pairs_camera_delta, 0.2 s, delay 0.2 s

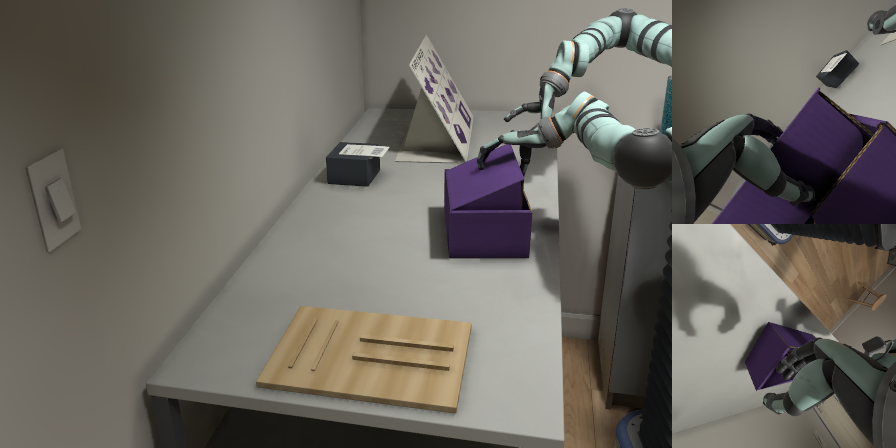R 399 -221 1600, -90 36 23, 22 86 -46, 30, tips 13 17 104, 18 60 105, 4 60 105. L 340 -109 1473, -35 83 43, 91 41 -6, 68, tips 13 2 104, 18 -79 105, 3 -77 104. Base. Camera 666, -5 -91 -42

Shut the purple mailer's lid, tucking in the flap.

R: position x=-18 y=+1 z=+13 rotation rx=+4.5 ry=-1.0 rz=+0.2 grip=-9 thumb thumb_x=+0 thumb_y=+3 thumb_z=+0 index index_x=+0 index_y=-4 index_z=+0 middle middle_x=+0 middle_y=-5 middle_z=+0 | L: position x=+4 y=-5 z=-4 rotation rx=-1.0 ry=+4.3 rz=-9.4 grip=+2 thumb thumb_x=+0 thumb_y=+1 thumb_z=-1 index index_x=+0 index_y=-2 index_z=+0 middle middle_x=+0 middle_y=-2 middle_z=+0 | base forward=+0 left=+0 turn_left=+0.0
